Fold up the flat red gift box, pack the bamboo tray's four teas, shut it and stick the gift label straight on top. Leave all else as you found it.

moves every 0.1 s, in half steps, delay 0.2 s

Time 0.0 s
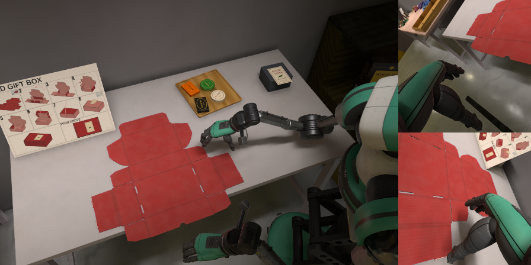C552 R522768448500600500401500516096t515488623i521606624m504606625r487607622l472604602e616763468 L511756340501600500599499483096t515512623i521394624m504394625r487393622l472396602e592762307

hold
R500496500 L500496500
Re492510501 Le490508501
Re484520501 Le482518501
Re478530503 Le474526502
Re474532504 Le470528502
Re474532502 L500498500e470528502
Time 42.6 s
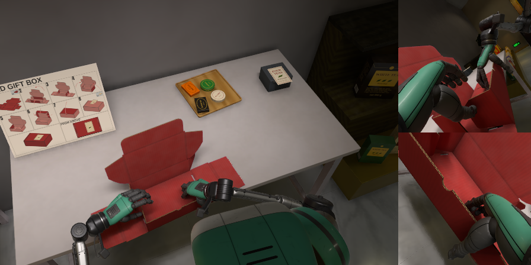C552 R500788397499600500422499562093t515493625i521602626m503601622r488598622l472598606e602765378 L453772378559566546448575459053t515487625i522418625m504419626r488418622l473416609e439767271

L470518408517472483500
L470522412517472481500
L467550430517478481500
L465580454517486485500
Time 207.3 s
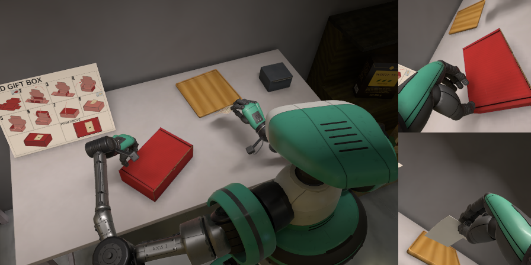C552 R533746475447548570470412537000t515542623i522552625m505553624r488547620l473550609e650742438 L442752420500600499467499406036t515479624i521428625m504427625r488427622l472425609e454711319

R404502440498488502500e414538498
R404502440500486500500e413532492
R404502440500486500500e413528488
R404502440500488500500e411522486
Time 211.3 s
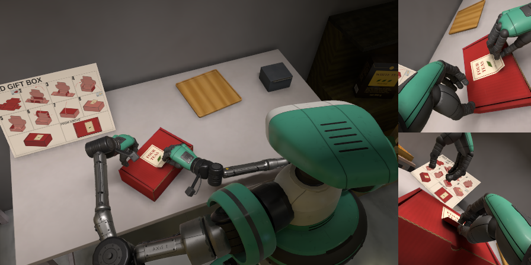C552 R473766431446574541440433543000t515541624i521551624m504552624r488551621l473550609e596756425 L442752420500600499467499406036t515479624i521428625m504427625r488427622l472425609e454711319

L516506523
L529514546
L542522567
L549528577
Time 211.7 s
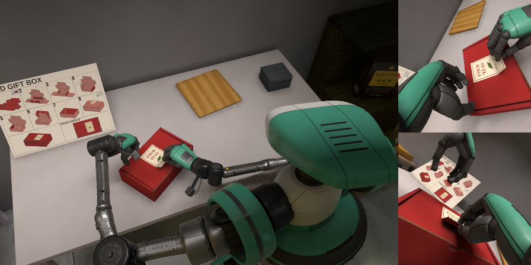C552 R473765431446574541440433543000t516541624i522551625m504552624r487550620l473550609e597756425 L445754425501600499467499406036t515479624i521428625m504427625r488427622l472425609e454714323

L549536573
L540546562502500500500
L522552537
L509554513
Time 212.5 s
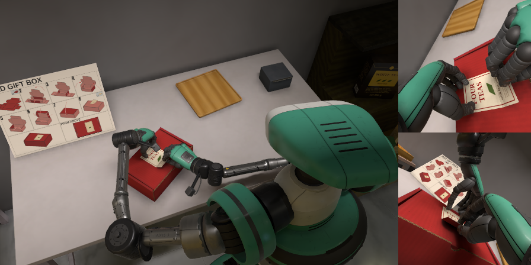C552 R473766431446574541440433543000t516541624i522551625m504552624r487551621l473550609e597756425 L456770441501600499467499406036t515479624i521428625m504427625r488427622l472425609e456724337

L500514498
hold
hold
R496498504t501508498i499496499m500498499r500498499
R494496506t501500500i500499500m500499500r500499500
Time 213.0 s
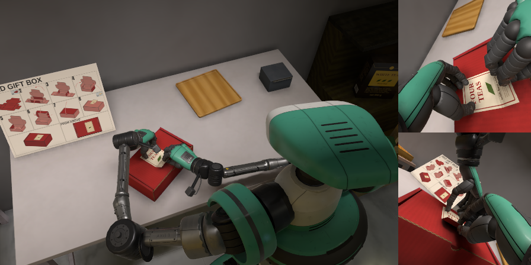C552 R473766431446574541440433543000t516541624i522551625m504552624r488550620l473550609e596756425 L456770441500600500467500406036t515479624i521428625m504428625r488427622l472425609e456725337

R495494508t500499500i500501500m500501500r500501500l500501500 Lt500499501i501500501
R493496508t500499500i500502500m500502500r500502500l500502500 Lm500498501
R493496508t499498500i500503500m500503500r500503500l500503500
R494496506t499497500i500503500m500503500r500503500l500504500
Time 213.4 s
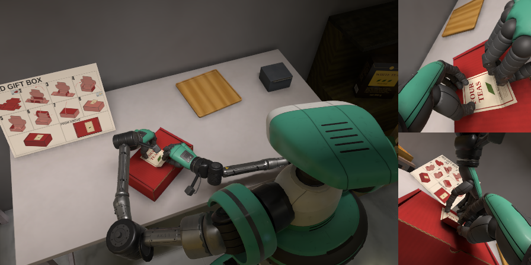C552 R473764431446574541440433543000t516539624i521552625m504552624r488551621l473551609e596756425 L456770441500600500467500406036t515479624i521428625m504428625r488427622l472425609e456725337

R504498498t498490500i500510500m500509501r500509500l500511500 Li500499500
R517498489t498487500i500511501m500510501r500509500l500513500
R527498480t498488499i500508500r500510501e520506503
R533494476t498493499i500504500l500506500e522506503 Lm500499501
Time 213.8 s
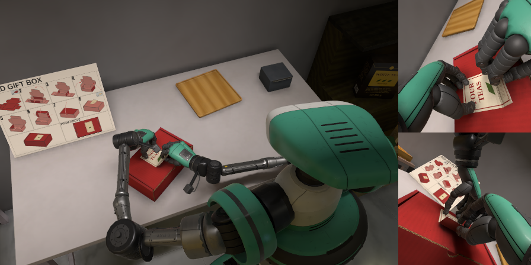C552 R473764431447574541440433543017t516530625i521561625m504561625r488560621l473562609e596756425 L456770441501600500467500406036t517479625i521428626m504428625r488427622l472425609e456725337

R537488482t497495499e528506506 Lt496499499
R544484493m500501500e537504510 Lt495499499
R553474517t497498499e548498523 Lt494500499
R559462538t497500500e556492534 Lt493501500
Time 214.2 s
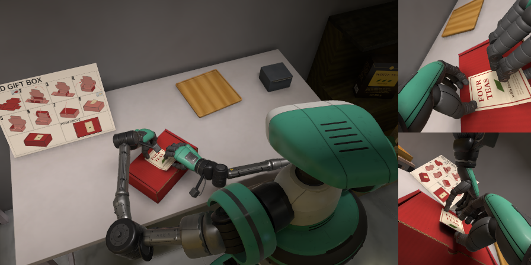C552 R479763429446574541440432543026t516524624i521565625m504565625r488565621l473567609e602757426 L456770441501600500467500406035t519478624i521427626m504428625r488427622l472425609e456725337

R557462550t498501500e557488538 Lt496501500i499499500
R547468547t499502500e550486533 Lm500501499
R528482530t500503500e531490520 Lt496502500
Rt501503500e512496507
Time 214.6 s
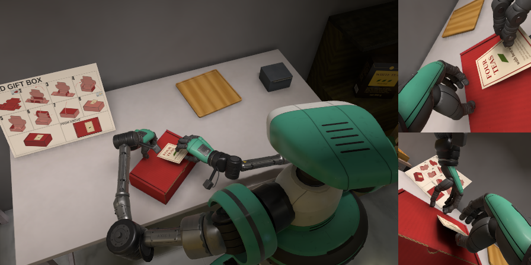C552 R491757436446574541440432543027t513524624i521565625m504565625r488566622l473567609e613755433 L456770441501600500467500406035t516478624i521428625m504427626r488427622l472425609e456725337

R498500502t501503501
hold
Rt501502501 Lt496502501
hold
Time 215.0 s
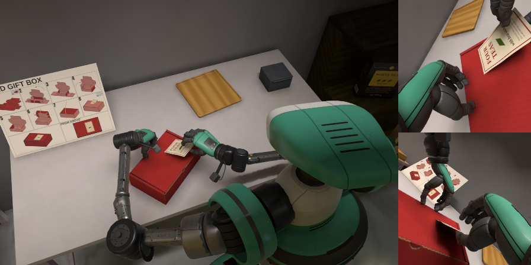C552 R493755438446574541440433543023t514527624i521565625m504566625r488566622l473567609e614754434 L456770441501600500467500406034t516478624i521428625m504428625r488427622l472425609e456725337

R496502502t501501500
R494504504 Lt495503500
Rt501500500 Lt495504500
Li500499500
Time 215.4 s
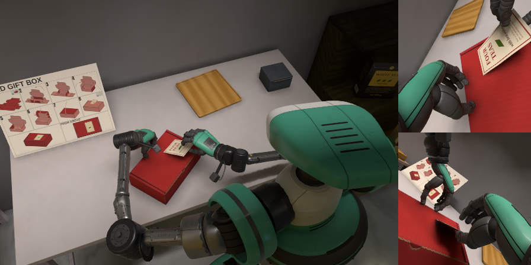C552 R493755438446574541440433543022t515529625i521565625m504566625r488566622l473567609e614754434 L456770441501600499467500406034t516477624i521428625m504428625r488427622l472425609e456725337

hold
hold
R494502502 Lt495504501
R492504505t500499499 Li500498501
R490506505 Lt495505501
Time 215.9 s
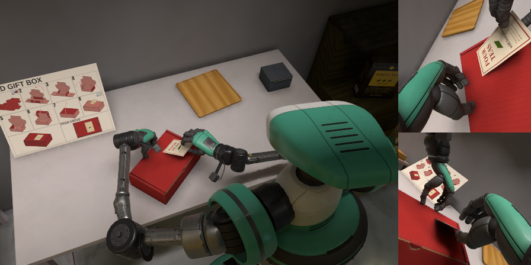C552 R493755439446574541440433543022t515529625i521565625m504566625r488566622l473567609e614754434 L456770441501600499467500406034t515478624i521428625m504428625r488427622l472425609e456725337

R490506505
hold
Lt495506500
Rt500500501 Li500498500
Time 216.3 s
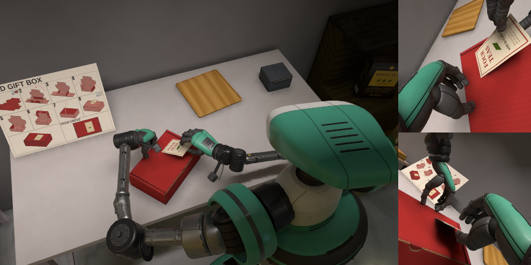C552 R491756439446574541440433543023t515528624i521565625m504566625r488566622l473567609e613755434 L456770441501600500467500406034t515478625i521428626m504428625r488427622l472425609e456725337

Rt500498501i500496500m500495500r500495500l499495500
Lt495506500
Ri500495500m500495500r500495500l500495500
Ri500495500m500495500r500495500l500494500 Lt496504500
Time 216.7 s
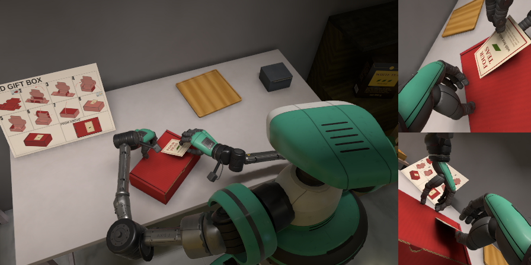C552 R491756439446574541440433543021t515527625i521563625m504563625r488563622l472565609e613755434 L456770441501600500467500406036t514479624i521428625m504428625r488427622l472425609e456725337

Ri500495500m500495500r500495500
Ri500495500m500495500r500495500l500494500
Ri500495500m500495500r500495500l500494500 Lt499501500i500499500
Ri500495500m500495500r500495500 Lt502494500i500503500m500501500
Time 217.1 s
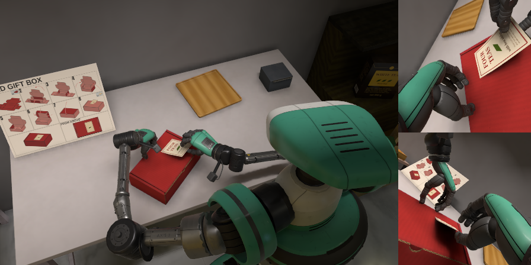C552 R491756439446574541440433543016t515526625i521557625m504557625r488557622l472558609e613755434 L456770441501600500467500406039t513481624i521428625m504428625r488427622l472425609e456725337

Rt500504500i500498500m500500499r500495500l500496500 Lt503489498i500505499m500502499
Rt500509498i499499499m500500499 Lt503486498i500507499m500503499
Rt501513497i499497498m500500499 Lt502488498
Rt501514496i499495497m500498499 Lt501496500i500504500m500500501
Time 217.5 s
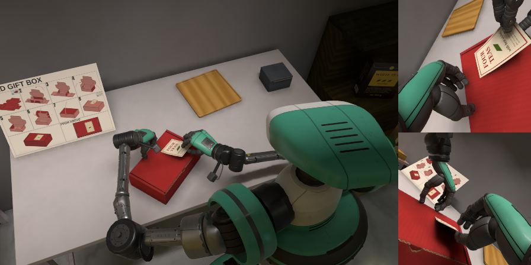C552 R491756439446574541440433543010t515528625i521553625m504553625r487551622l472552610e613755434 L456770441501600500467500406034t514478624i521428625m504429625r488427622l472425609e456725337

Ri500496498m500498499 Lt500509502i500498501m500497501
Rt501507498i500495499m500497499r500498500l500498500 Li500497501
Rm500496499 Lt499510502i499496501
Ri499494498r500498500 Lt499510501
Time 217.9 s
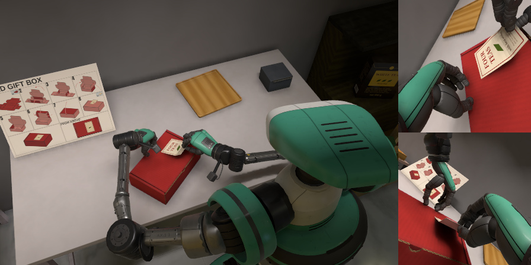C552 R491756439446574541440433543000t516539622i521551624m504552624r487550622l472551609e613755434 L456770442501600501467501406027t516471623i521430625m504429625r488427622l472425609e456725337

Rt500507498i499494498m500496499 Lt499511501
Rt500508498r500499500 Lt499511501i500496500
Ri500494498 Lt499510501
R496494500505496508500t501509497i500493497
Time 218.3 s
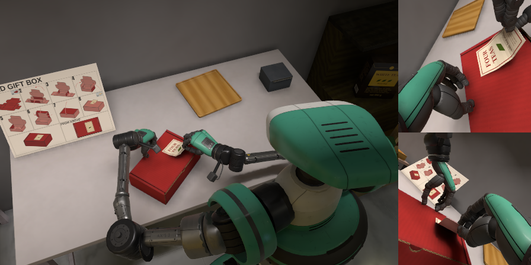C552 R491756439446574541440433543000t516538622i520550624m504550624r487547622l472549609e613755434 L456770441501600500467501406033t515476624i521429625m504428625r488427622l472425609e456725337

R492482499511490517500 Lt499510502i500496501
R488472499518488527500m501496499 L495500492
R480466499520492531500e506504494 L493478486t498510502
R476474496516496527500e493506490 L490458471500498500500
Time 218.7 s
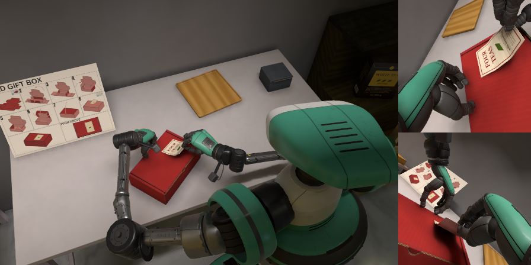C552 R490753439439567542444426537000t516539623i521549625m504550625r487547622l472549609e615755434 L456770441501600500467500406035t516478624i521427625m504428625r488427622l472425609e456725337

R477484487509498517500 L489444449t500496499i500502500
R479496481505500510500 L489450427500496500500t501493499i500503500
R475500482504500506500 L489460417500494500500
R471502482504500506500 L489470421500494500500
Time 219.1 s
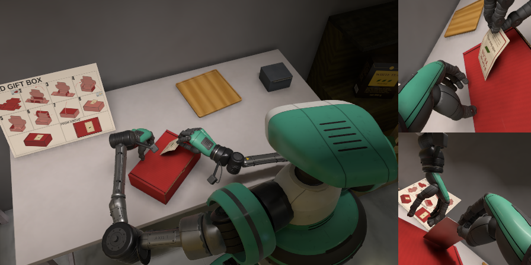C552 R485748438428552546456415528000t516538623i521549624m504550625r487547622l472549609e613756431 L454762434500600500468500405042t514484625i521426626m504428625r488427622l472425609e454719327

R469502482505500508500 L492474430500496500500t500498500
R473502482505500508500 L495482450498496498500
R475502484504500506500 L498492476498498498500
R483502489502500504500
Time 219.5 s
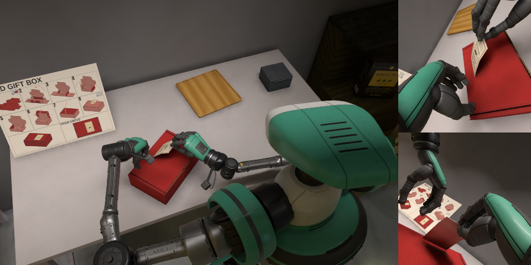C552 R478748434426547548460412524000t516538623i521549624m504550625r487547622l472549609e607758427 L452755417500600500472500404036t515479625i521427626m504428625r488427622l472425609e455708312

R492500495 L500500502
hold
hold
hold
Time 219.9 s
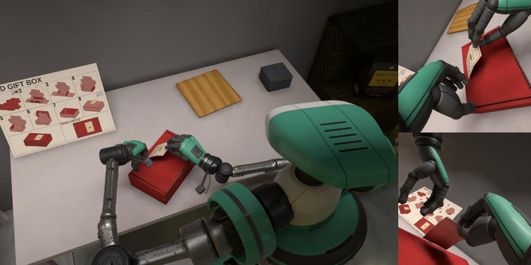C552 R476749433425545548462411524000t516538623i521549624m504550625r487547622l472549609e605758426 L452755417501600499472499404036t515479625i521427626m504428625r488427622l472425609e455708312

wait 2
R502500502
hold
R502498500
hold
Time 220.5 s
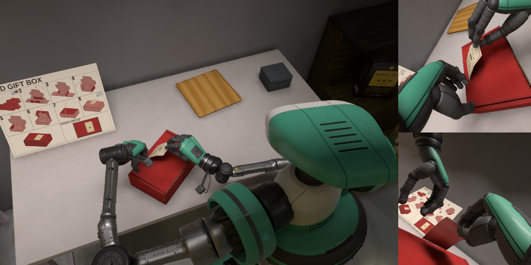C552 R476749433425545548462411524000t516538623i521549624m504550625r487547622l472549609e605758426 L452755417501600499472499404036t515479625i521427626m504428625r488427622l472425609e455708312

hold
R502514496
R504528494e506502500
R509534491500500498500
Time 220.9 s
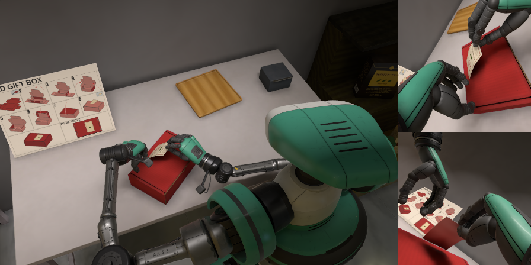C552 R476749432425545548462411524000t516538623i521549624m504550625r487547622l472549609e605758426 L452755417501600499472499404036t515479625i521427626m504428625r488427622l472425609e455708312

R515530491
R519530489498500498500
R517530489498500498500
R515530489498500496500
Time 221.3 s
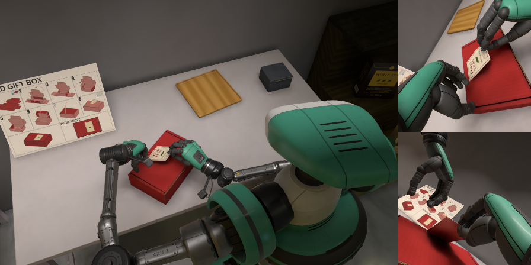C552 R479757430425546548461411524000t516538623i521549624m504550625r487547622l472549609e608759425 L452755417501600499472499404036t515479625i521427626m504428625r488427622l472425609e455708312

R513528491
R510518495
hold
Rt500509497i499493498m500496498
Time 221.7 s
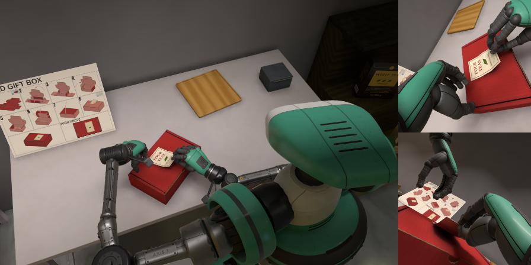C552 R482761429426547548460412525000t516538623i521549624m504550625r487547622l472549609e610761424 L452755417501600499472499404036t515479625i521427626m504428625r488427622l472425609e455708312

hold
R500500500500500498500
R500506500495498492500t500511497i500492497m500496498
R502510500491498487500
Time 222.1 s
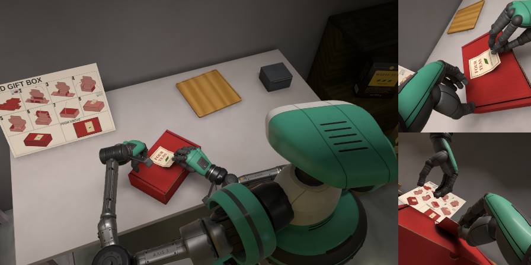C552 R482762429426548548459412525000t516538623i520549625m504549625r487547622l472549609e610761424 L452755417501600499472499404036t515479625i521427626m504428625r488427622l472425609e455708312

R500510502489498485500
R498506502489500483500
R498502502491500483500
R498502502489500481500m501495498r501498499
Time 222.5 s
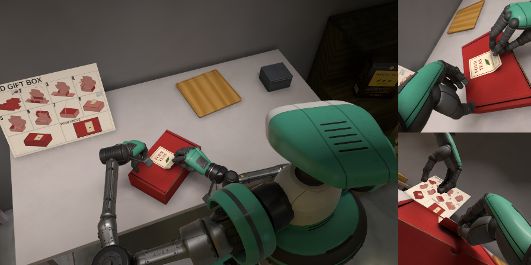C552 R482764429431558543450419530000t516538624i521549625m504549625r487547622l472549609e610760424 L452755417501600499472499404036t515479625i521427626m504428625r488427622l472425609e455708312

R498504502489500481500
R498504502489500483500e485490513
R498502502493500488500
hold
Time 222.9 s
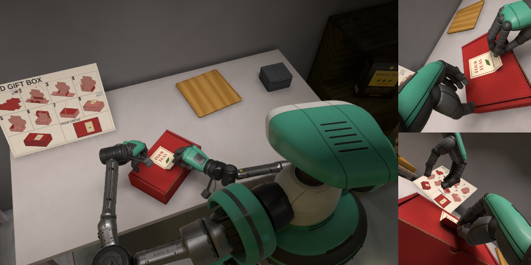C552 R482765429440570538440428536000t516537624i521549625m504549625r488548622l472549609e608759426 L452755417501600499472499404036t515479625i521427626m504428625r488427622l472425609e455708312

hold
hold
R502500500507500512500
R504500500513500521500
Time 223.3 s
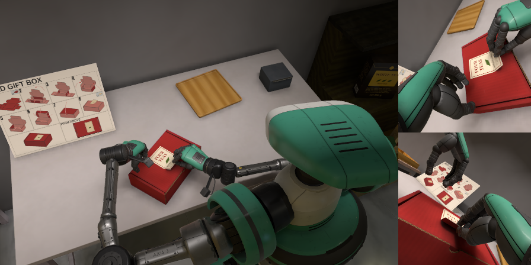C552 R482765429441572537439430537000t516537624i521548625m504548625r488548622l472549609e608758427 L452755417501600499472499404036t515479625i521427626m504428625r488427622l472425609e455708312

R504500500511498519500
R502498500
R502498500502496504500
R502500500500496502500t500513495m500497498r499500500
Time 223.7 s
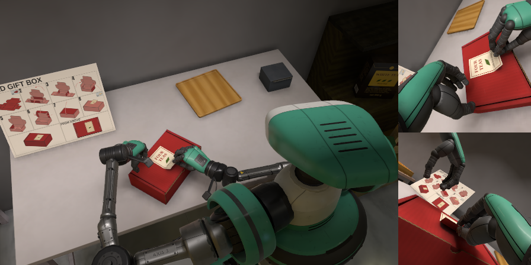C552 R482764429433562541446422531000t516537624i521548625m504548625r488547622l472549609e610760425 L452755417501600499472499404036t515479625i521427626m504428625r488427622l472425609e455708312

R500500500500496502500
Rr500499499
hold
hold
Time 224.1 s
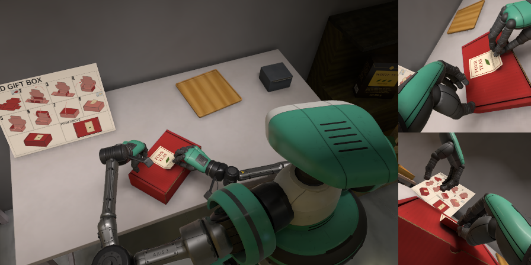C552 R482764429432561540447421530000t516538624i521549625m504548625r487546621l472549609e611760426 L452755417501600499472499404036t515479625i521427626m504428625r488427622l472425609e455708312

hold
R500498500t500509497i499494498m500497499r500500501
R500496502t500503499i500498499m500499499r500500501
Rt500499500i500501500m500501500r500501500l500501500
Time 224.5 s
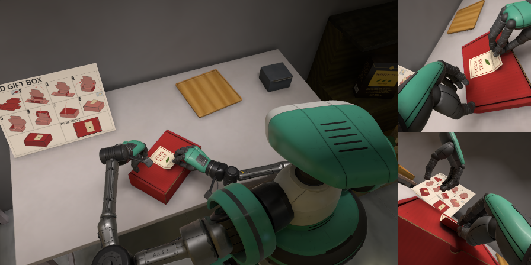C552 R482764429432561540447421530000t516538624i521549625m504548625r488546621l472549609e611760426 L452755417501600499472499404036t515479625i521427626m504428625r488427622l472425609e455708312

R500496500t500499500i500502500m500502500l500502500
R500496500t500499500i500507502m500503500r500503499l500503500
R498494500t500499500m500503500r500503500l500503500
Rt500495500i501510500m500507500r500508500l499507500
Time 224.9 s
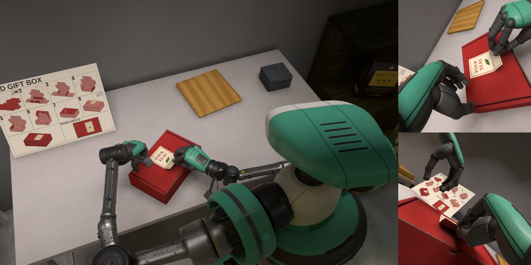C552 R482764429432561540447421530000t516535624i521548625m504550625r488547621l472551609e611760426 L452755417501600499472499404036t515479625i521427626m504428625r488427622l472425609e455708312

R500496500t499487500i500515500m500513500r500516501l500517500
Rt499485500i500513500m500514501l500514500
Rt499487500i500510500r500509500
Rt499491499r500505500l500504500
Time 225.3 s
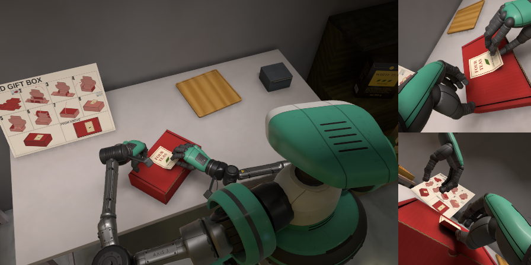C552 R482763429432561540447421530023t516524624i521563626m504563625r488562622l472566610e611760426 L452755417501600499472499404036t515479625i521427626m504428625r488427622l472425609e455708312

Rt499495499l500502500
Rt499498500
Rt499500500r500501500
Rt499502501
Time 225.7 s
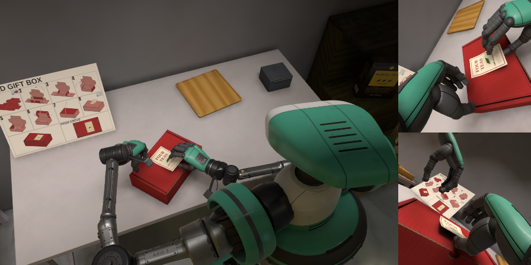C552 R482763429432561540447421530035t515516623i521567626m504567625r488567622l472569609e611759426 L452755417501600499472499404036t515479625i521427626m504428625r488427622l472425609e455708312

Rt499503500
Rt499504500
R500498500t499504500
Rt499504500
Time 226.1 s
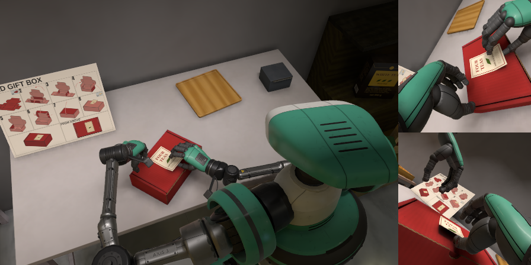C552 R482763429432561540447421530033t515519624i521567626m504567625r488567622l472569609e611760426 L452755417501600499472499404036t515479625i521427626m504428625r488427622l472425609e455708312

hold
hold
R508498495t500501501
R514496493
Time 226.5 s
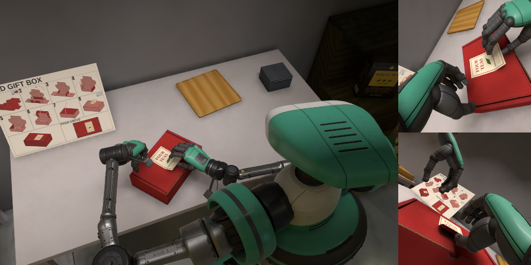C552 R482763429432561540447421530029t514523624i521567626m504567625r488567622l472569609e611759426 L452755417501600499472499404036t515479625i521427626m504428625r488427622l472425609e455708312

R517496491
R515498491
R512498493
Re500496504
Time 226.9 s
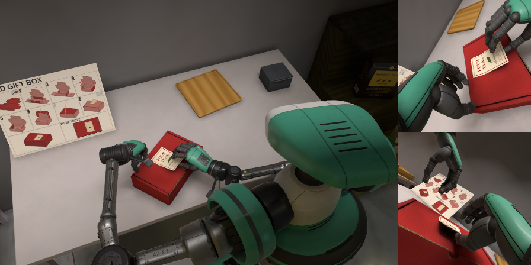C552 R485762428432561540447421530028t514524625i521567626m504567625r488567622l472569609e613760426 L452755417501600499472499404036t515479625i521427626m504428625r488427622l472425609e455708312

Rt501499499
hold
hold
R500500498t500498500
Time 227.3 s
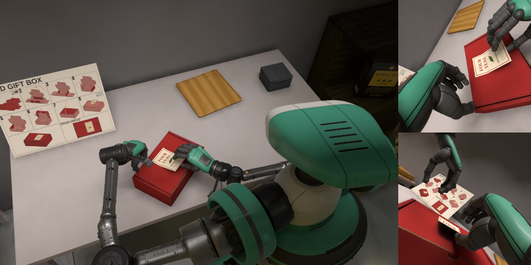C552 R485762427432561540447421530029t515523624i521567626m504567625r488567622l472569609e614759426 L452755417501600499472499404036t515479625i521427626m504428625r488427622l472425609e455708312

L502498502
L521504517
L544510537500498500500
L568516558e495536548
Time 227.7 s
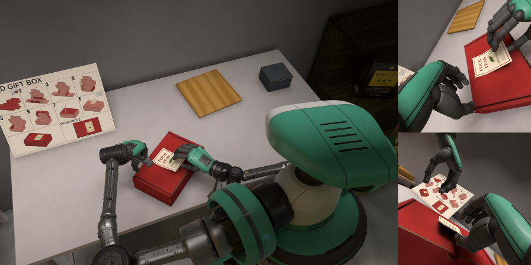C552 R485762427432561540447421530030t515522624i521567626m504567625r488567622l472569609e613759426 L453756418501600499473499404036t515479625i521427626m504428625r488427622l472425609e455709313

Rt501500500 L576520565500496500500
L574530559
L563540546
R498500500500500498500 L538542526500498500500
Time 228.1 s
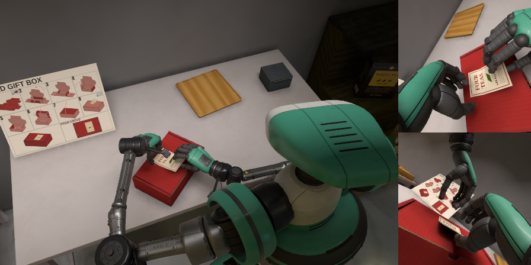C552 R485762427432561540447421530030t515522624i521567626m504567625r488567622l472569609e613759426 L467760430501600499474499403036t515479625i521427626m504428625r488427622l472425609e454717324

R496502502498500496500 L517540509
R496502502496500494500 L504532498
R496502502496500494500t501501501 L502524498
R498500500498500496500 L500518498
